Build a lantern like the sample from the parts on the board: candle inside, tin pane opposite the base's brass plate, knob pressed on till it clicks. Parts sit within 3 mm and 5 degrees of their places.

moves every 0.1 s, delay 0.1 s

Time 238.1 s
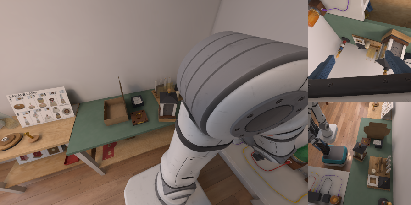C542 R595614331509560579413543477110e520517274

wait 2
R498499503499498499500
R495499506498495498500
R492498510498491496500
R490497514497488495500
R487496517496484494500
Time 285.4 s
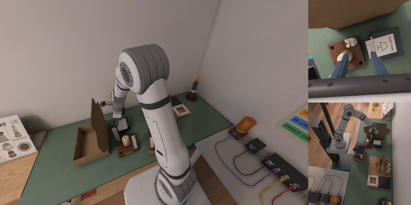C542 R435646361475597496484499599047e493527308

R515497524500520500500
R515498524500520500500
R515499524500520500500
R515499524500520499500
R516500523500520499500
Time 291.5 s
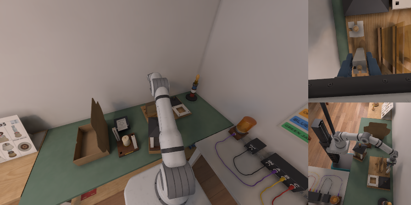C542 R507668457522597509539500408029e506578365

hold
hold
hold
hold
R500493500
R500486500
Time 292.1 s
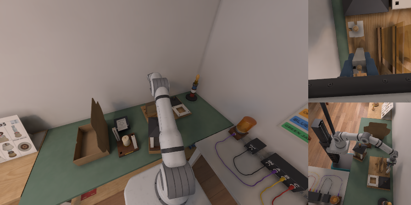C542 R507668457522597509539500408022e506578365

R500479499
R500476498
R499467497500499500500
R497457496500498500500
R495449491500495500500
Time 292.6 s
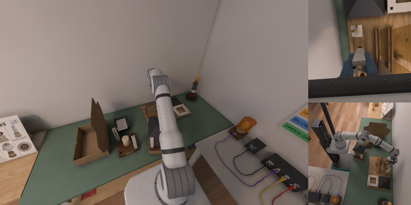C542 R506655457522597509540500408022e507573363

R492448486500493500500
R488451479500490500500
R485456473499487500500
R482464467499485500500
R480472464499483500500
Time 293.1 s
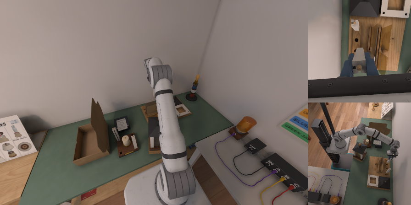C542 R502633449520597513552500415022e506555352

R479481461500481500500
R478487460500481500500
R477492459500481500500
R477496460499481500500
R477501460499480500500
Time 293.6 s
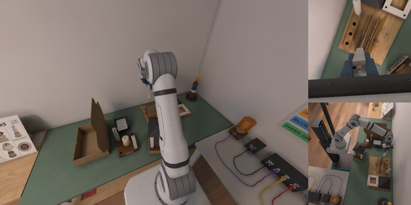C542 R489623427515597519579500439022e504538333

R477503460499481500500
R477505459500481500500
R477507459500481501500
R477509459499480501500
R477510459499480500500
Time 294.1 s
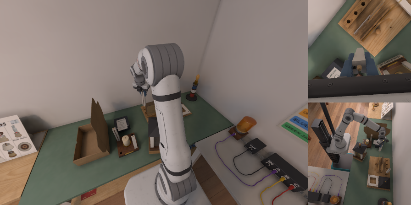C542 R478625407507597523595500469022e504528317

R477512459499481500500
R477513459500481500500
R477515459500481500500
R477517459500481500500
R477521459499481500500
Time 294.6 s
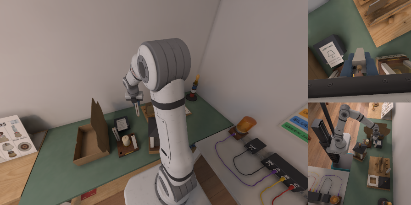C542 R467631388501597524600499500022e504523305

R477524459499480501500
R478531461499481501500
R480536465500484500500
R485540474500488500500
R491539484499492500500
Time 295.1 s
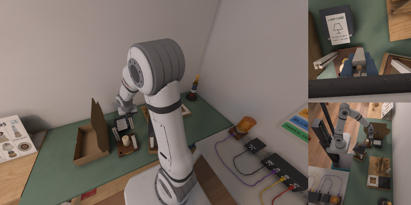C542 R455648367493597522594499534022e500523301

R497533492
R499523497
R499512499
hold
hold
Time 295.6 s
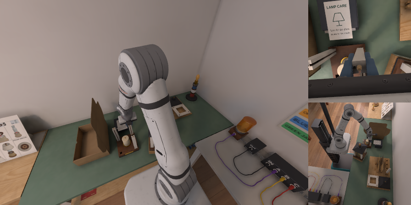C542 R453660363492597521592500538022e493527308

hold
R501503500501499500500
R501507500501499501500
R501509500
R501508500
R500508500
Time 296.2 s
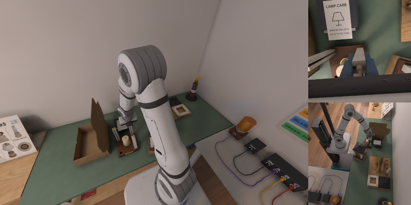C542 R453662363491597522592500539022e492528310

R500509500
R500509500
R500508500
hold
hold
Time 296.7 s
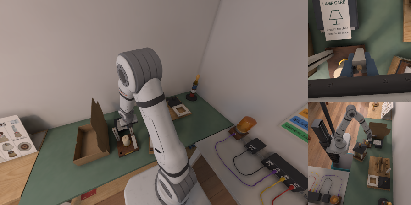C542 R453667363491597522592500539022e489530312

hold
R500500500500500500525
hold
hold
hold
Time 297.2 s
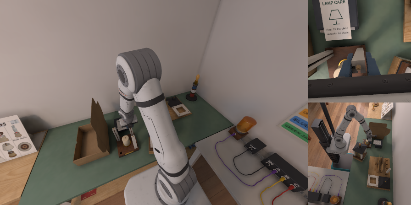C542 R453667364491597522592500539030e489530313

hold
hold
R501496499
R502488497
R502480495
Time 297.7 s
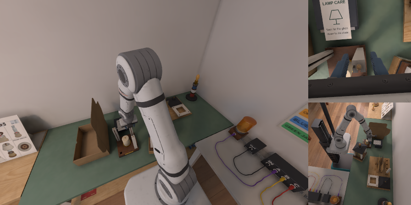C542 R454666363491597522592500539047e489530312

R502475494
R502474495
R503471496
R507473503
R513479515501500500500
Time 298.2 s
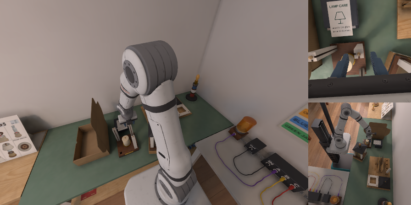C542 R455655361490597522592500539047e497524303

R520486530
R527491541501501500500
R531494547501501500500
R533497549502500500500
R532498549
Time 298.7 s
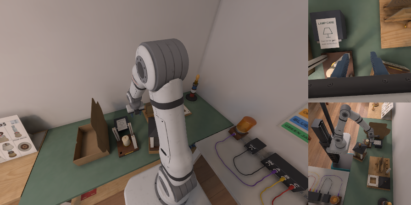C542 R467647379490597523592500539047e503524306

R533499549502500500500
R533500549
R533502549502501500500
R532502549
R532502548
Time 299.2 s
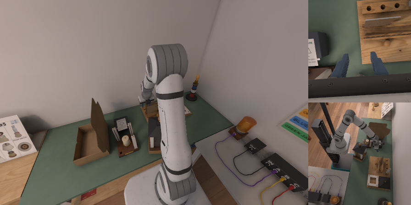C542 R484647404490596526592500539047e507529319

R532502549502500501500
R532502549
R533502548502500500500
R532502548502500500500
R532503548
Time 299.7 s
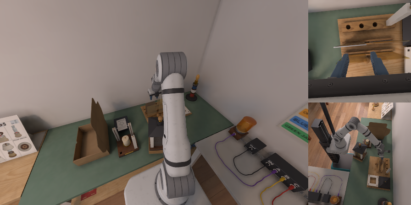C542 R498648426489596527592500539047e513538335

R533502549502501500500
R532502548502501500500
R531502546
R526502540502500501500
R520502530
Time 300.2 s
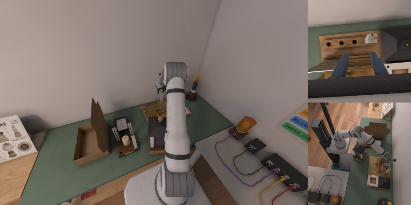C542 R516650453488595529592500538047e521552350

R512500518
R505499508
hold
hold
hold
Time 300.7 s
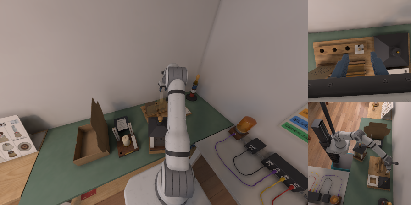C542 R520650459488595530592500538047e524559355

hold
R499509503
R498518506
R497527508
R496529509
R497526508
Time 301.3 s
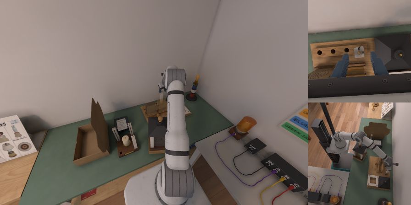C542 R520656461488595530592500538047e523563358

R497521507
R498516505
R499512503
R500506502
hold
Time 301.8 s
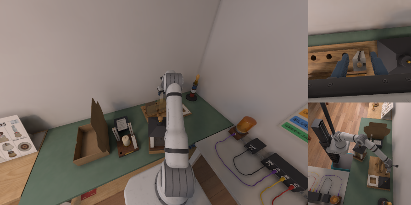C542 R518667464488594530592500538047e523570363

hold
R500500500500500499460
R500500500500500499460
R500500500500500500460
R500499499500500501465
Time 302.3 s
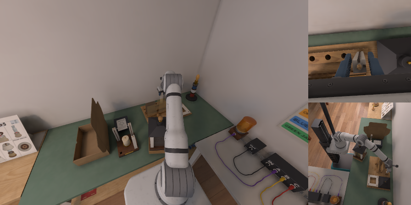C542 R518667465489595530592499538031e522571363

hold
hold
R500500500
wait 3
R500493500
R500485500
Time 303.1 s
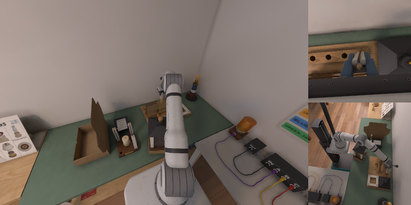C542 R518667465488594530592500538022e523571363

R500479500
R500475499
R499466498
R498456495
R495449490
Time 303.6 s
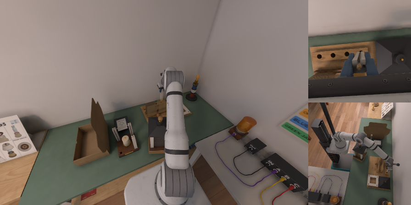C542 R518654464488594531592500538022e522566360

R491447485
R487450478
R484454472
R480461465
R477466461
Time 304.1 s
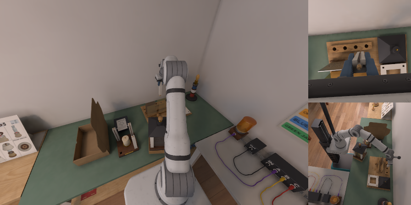C542 R512629454488594531592499538022e520549348

R474474457
R473481454
R472488452
R472492451
R472494451
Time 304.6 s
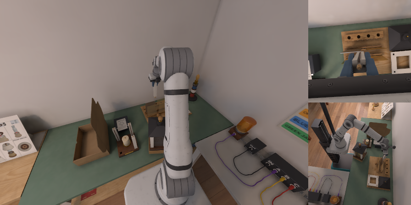C542 R499619431488594531592499538022e515533328

R472495451
R472495451
R471495451
R471495451
R472496451
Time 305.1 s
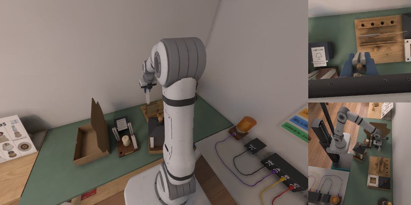C542 R484616406488594531593499538022e512523307

R472496451
R471496451
R471497451
R471499451
R471501451
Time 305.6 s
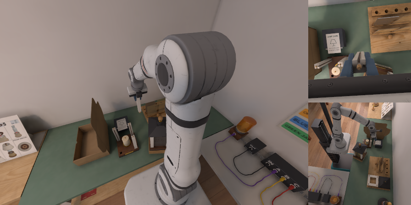C542 R470615381488594531593499538022e513519289

R471503451
R472506452
R472509452
R472513453
R472517454
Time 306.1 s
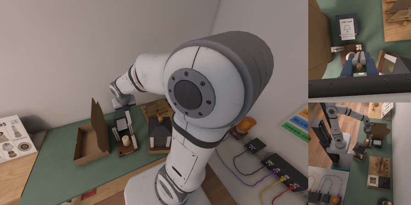C542 R455617356488594531593499538022e517517278

R473523456
R475528459
R477535463
R480541468
R484547475
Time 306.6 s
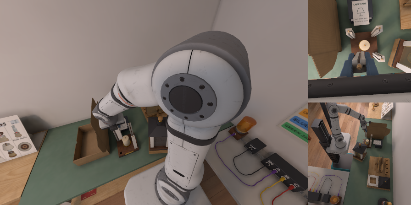C542 R442631336488594531592499538022e513518279

R488550481
R493549488
R496545493
R498535497
R499525498
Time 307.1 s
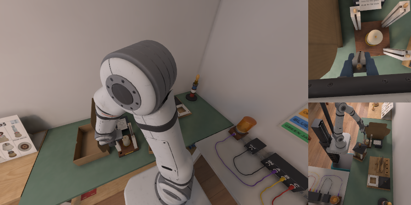C542 R438655328488594531592500538022e494522287

R500512499
R500504500
R500500500500499500500
hold
hold
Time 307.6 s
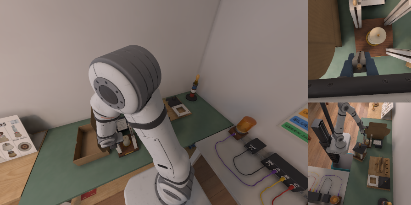C542 R438660328487594530592500539022e488524290

R500503501
R501507501
R500508501
R500507500
R500508500
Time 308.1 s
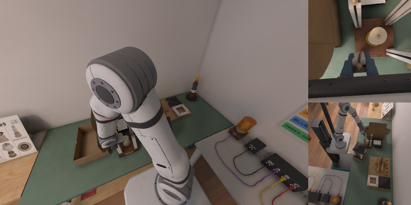C542 R438662328487594530592500539022e486525291

R500510500
R500510500
R501508500
hold
hold
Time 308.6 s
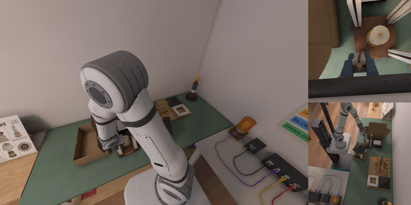C542 R438667328487594530592500539022e481527293

R500500500
R500500500501500500500
hold
hold
R500500500
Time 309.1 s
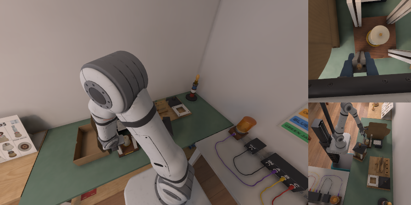C542 R438667328487594531592500539022e481527293

R500500500500500500525
hold
hold
hold
hold
hold
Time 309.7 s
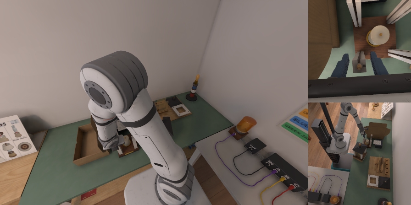C542 R438667328487594531592500539047e481527293

R500499499
R501493497
R502485495
R503479494
R504477493
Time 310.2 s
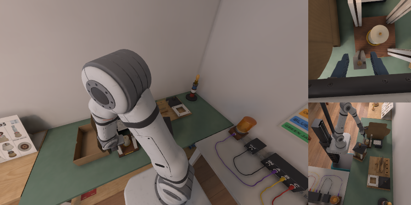C542 R438664327487594531592500539047e484525291

R504474493
R504472494500501500500
R507474503499504500500
R510479514498508499500
R516486527497513499500
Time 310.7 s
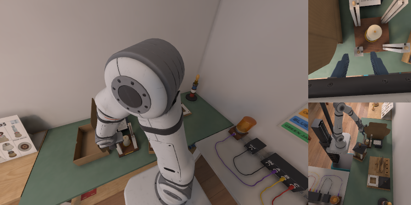C542 R440651325487594531593500537047e498520284

R521491534496516499484
R523494539496518499500
R523496540497519499500
R523499540497519499500
R524501540496519499500
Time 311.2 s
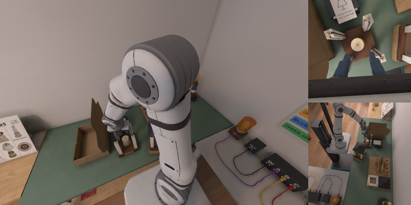C542 R449646340496596527599501514041e502520288

R524502540496519500500
R524502540497519500500
R523502539497518500500
R523503539497518501500
R522504539497519501500
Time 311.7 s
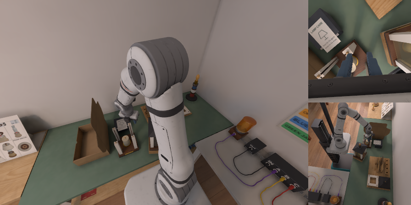C542 R462647360504598520598500481031e500522299

R523504539497519501500
R522504539497519501500
R522504540497519502500
R522505539497518502500
R522505539497518502500
